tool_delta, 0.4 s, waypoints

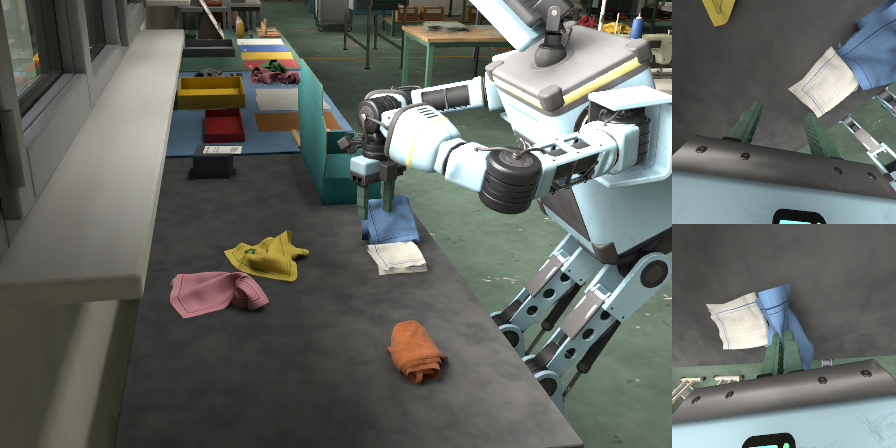R 133 610 1556, 3 98 -18, -17 18 97, 4. L 93 551 1360, 0 100 0, 77 0 64, 60. Base. Camera 710, 1 40 92, 100 -2 0

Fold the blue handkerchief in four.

R501538514515500500502 L500500500 B500500500
